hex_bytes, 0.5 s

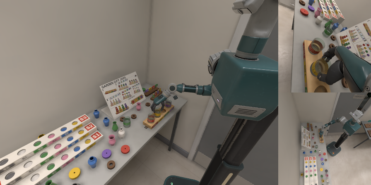R 175 696 851, 0 100 -2, -97 0 -24, 47, tips 15 15 124, 24 78 125, 5 77 125, -10 43 56, -22 42 51. Base. Camera 780, 2 53 85, 100 -3 0

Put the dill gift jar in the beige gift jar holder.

80680383B800800800AAB7B75B68DC8259398577F7921866800800800800800800800800800
